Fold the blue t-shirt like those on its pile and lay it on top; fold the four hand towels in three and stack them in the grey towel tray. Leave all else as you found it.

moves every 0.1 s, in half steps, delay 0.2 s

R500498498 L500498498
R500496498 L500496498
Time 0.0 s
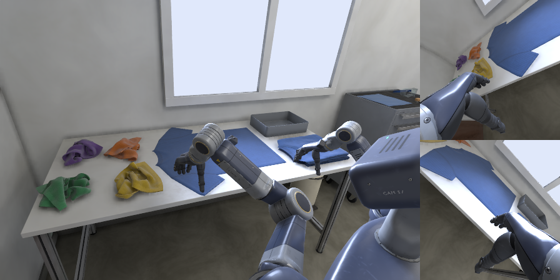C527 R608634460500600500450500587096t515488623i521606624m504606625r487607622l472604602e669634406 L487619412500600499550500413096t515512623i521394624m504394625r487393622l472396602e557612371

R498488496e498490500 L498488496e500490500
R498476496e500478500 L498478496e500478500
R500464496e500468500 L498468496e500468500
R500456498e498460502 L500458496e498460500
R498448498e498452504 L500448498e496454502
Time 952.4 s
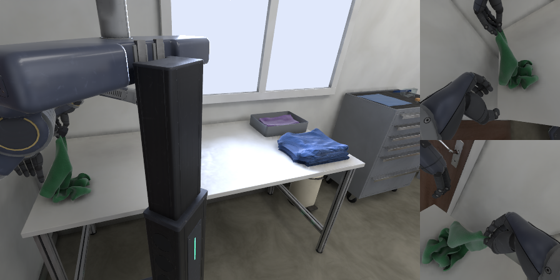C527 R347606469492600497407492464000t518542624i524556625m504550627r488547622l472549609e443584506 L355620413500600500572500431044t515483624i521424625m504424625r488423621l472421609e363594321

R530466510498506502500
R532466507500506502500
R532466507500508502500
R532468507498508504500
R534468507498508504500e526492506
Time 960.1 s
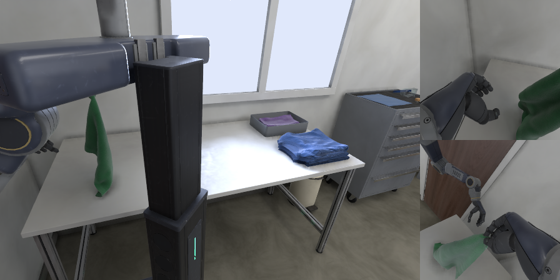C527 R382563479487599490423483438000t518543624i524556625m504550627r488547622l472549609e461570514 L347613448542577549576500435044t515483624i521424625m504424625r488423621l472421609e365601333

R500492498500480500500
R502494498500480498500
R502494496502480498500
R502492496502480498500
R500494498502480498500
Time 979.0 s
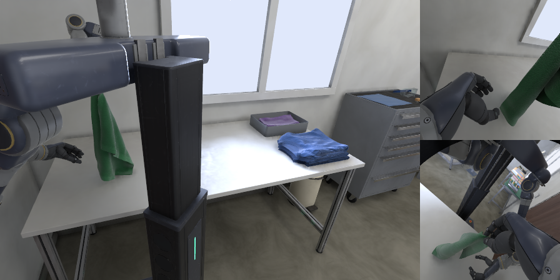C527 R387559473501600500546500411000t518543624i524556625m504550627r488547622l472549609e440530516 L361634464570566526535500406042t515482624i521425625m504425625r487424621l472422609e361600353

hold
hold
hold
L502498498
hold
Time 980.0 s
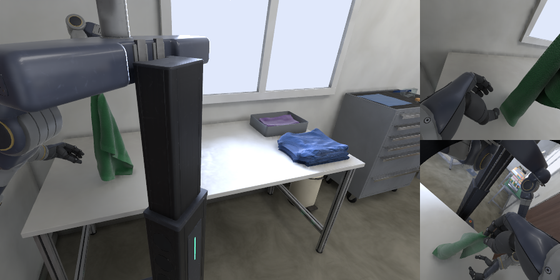C527 R387559473501600500546500411000t518543624i524556625m504550627r488547622l472549609e440530516 L361634464570566526535500406042t515482624i521425625m504425625r487424621l472422609e361600353

hold
hold
hold
hold
hold
hold
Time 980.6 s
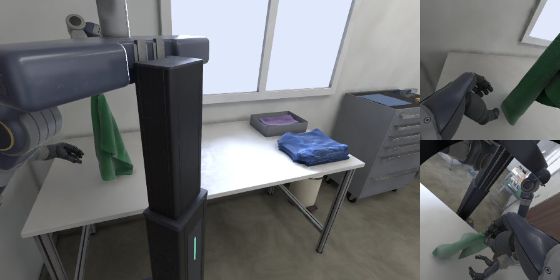C527 R387559473501600500546500411000t518543624i524556625m504550627r488547622l472549609e440530516 L361634464570566526535500406042t515482624i521425625m504425625r487424621l472422609e361600353

hold
hold
hold
hold
hold
hold
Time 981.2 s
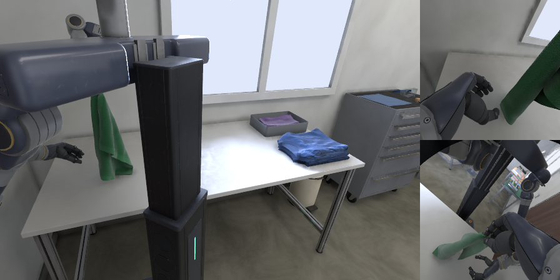C527 R387559473501600500546500411000t518543624i524556625m504550627r488547622l472549609e440530516 L361634464570566526535500406042t515482624i521425625m504425625r487424621l472422609e361600353

hold
hold
hold
hold
L502500502500504500500
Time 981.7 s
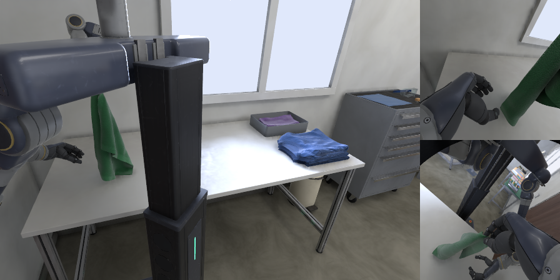C527 R387559473501600500546500411000t518543624i524556625m504550627r488547622l472549609e440530516 L361634464570566526535500406042t515482624i521425625m504425625r487424621l472422609e361600353

L502500506500510502500
L504502510500516504500
L504504512500522504500
L506506512500526506500
L508506512502526506500
L510508512502526506500e487472552
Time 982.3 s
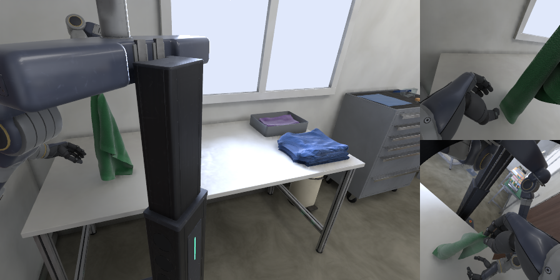C527 R387559473501600500546500411000t518543624i524556625m504550627r488547622l472549609e440530516 L362635466572568516521500402042t515482624i521425625m504425625r487424621l472422609e358596362

R502498496 L510508510500526506500
L512508508500528506500
L514510508500528506500
L514512508500526506500
L514510506500526506500
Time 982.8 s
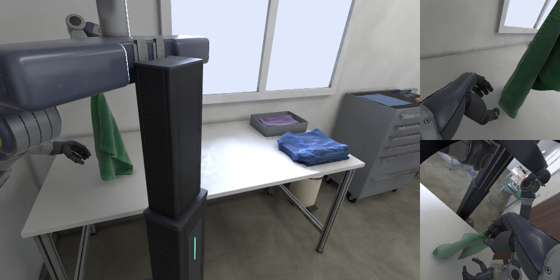C527 R387559473501600500546500411000t518543624i524556625m504550627r488547622l472549609e440530516 L365638469570572497495501400042t515482624i521425625m504425625r487424621l472422609e356589376

L514510506500526506500
L516510506500524506500
L518512502500516504500
L520514498500510502500
L522516494502508502500
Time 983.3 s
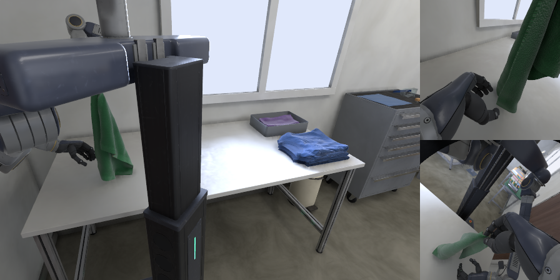C527 R387559473501600500546500411000t518543624i524556625m504550627r488547622l472549609e440530516 L368642471563575481472500404042t515482624i521425625m504425625r487424621l472422609e360582392

L524516494502508502500
L522518492500508502500
L520516492500508502500
L520516490
L520516486
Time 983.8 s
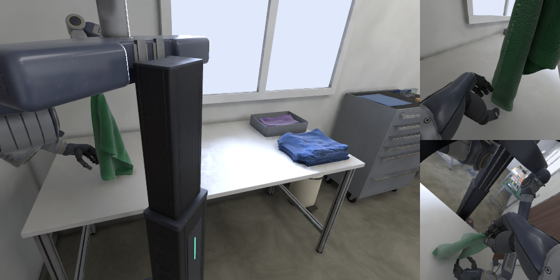C527 R387559473501600500546500411000t518543624i524556625m504550627r488547622l472549609e440530516 L373647470561576477464500407042t515482624i521425625m504425625r487424621l472422609e364582395

L516514484
L514512484
L512508486
L510506490
hold
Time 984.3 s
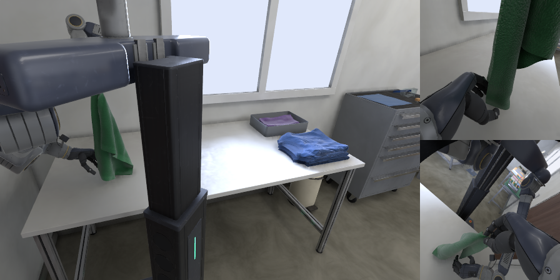C527 R387559473501600500546500411000t518543624i524556625m504550627r488547622l472549609e440530516 L378652467560576476463500407042t515482624i521425625m504425625r487424621l472422609e364587390

L504500494
L502498496
hold
hold
hold
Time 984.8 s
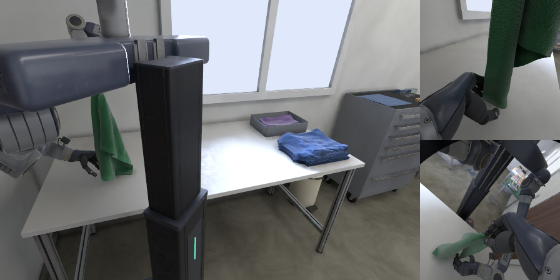C527 R387559473501600500546500411000t518543624i524556625m504550627r488547622l472549609e440530516 L378652467560576476463500407042t515482624i521425625m504425625r487424621l472422609e364588389

hold
hold
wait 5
Lt500495500i500504500m500504500r500505500l500505500
hold
Li500504500m500504500r500505500l500505500
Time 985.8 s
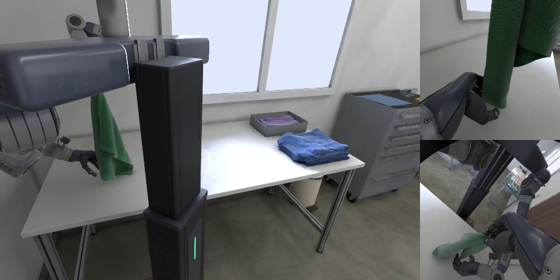C527 R387559473501600500546500411000t518543624i524556625m504550627r488547622l472549609e440530516 L378652467560576476463500407042t515482624i521425625m504425625r487425621l472423609e364588390

L504498496t500497500i500504500m500504500r500505500l500505500
Lt500497500i500504500m500504500r500505500l500505500
Li500504500m500504500r500505500l500505500
Lt500497500i500504500m500504500r500505500l500505500
Lt500497500i500504500m500504500r500505500l500505500
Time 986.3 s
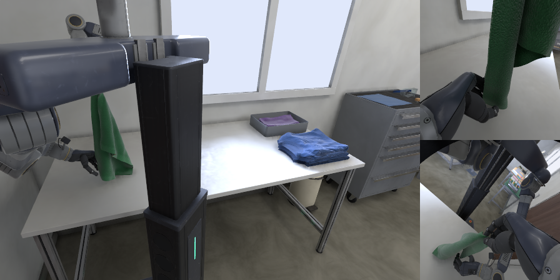C527 R387559473501600500546500411000t518543624i524556625m504550627r488547622l472549609e440530516 L379652467560576476463500407028t515476624i521432625m504432625r488433621l472432609e364588389

Lt500497500i500504500m500504500r500505500l500505500
Lt500497500i500504500m500504500r500505500l500505500
Lt500497500i500504500m500504500r500505500l500505500
Lt500496500i500504500m500505500r500505500l500505500
Lt500496500i500504500m500505500r500505500l500505500
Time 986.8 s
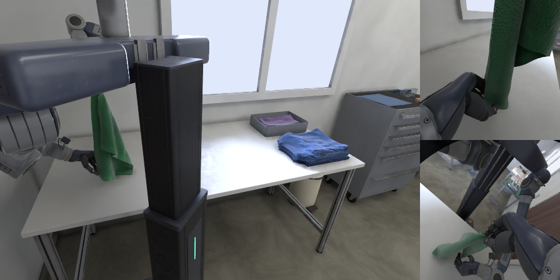C527 R387559473501600500546500411000t518543624i524556625m504550627r488547622l472549609e440530516 L379652467560576476463500407018t515471624i521439625m504439625r487441622l472440609e364588389

Lt499496500i500504500m500505500r500505500l500505500
L500498496t499496500i500504500m500505500r500505500l501505500
Lt500496500i500505500m500505500r500505500l501505500
Lt500496500i500505500m500505500r500505500l500504500
Lt500496500i500505500m500505500
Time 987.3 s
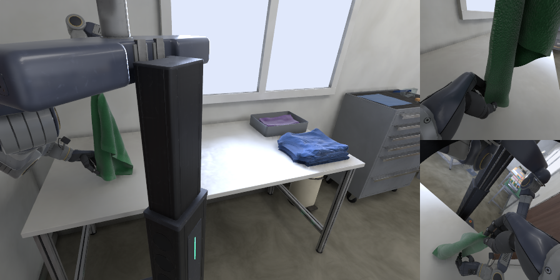C527 R387559473501600500546500411000t518543624i524556625m504550627r488547622l472549609e440530516 L378652467560576476463500407005t515466624i521445625m504446625r487449622l472448609e364588389

Lt500495500i500505499m500505500
Lt500494500i500506499
Lt501493498m500503498
L502498496t503475490i498514494m501508495
Lt505460480i497522489m501513493
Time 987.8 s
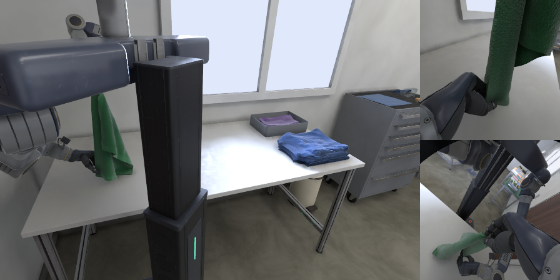C527 R387559473501600500546500411000t518543624i524556625m504550627r488547622l472549609e440530516 L378652467560576476463500407000t515465626i522449626m504450627r487453622l472451609e364588389

Lt507454473i496526486m501515492
hold
hold
L504498496
hold
hold
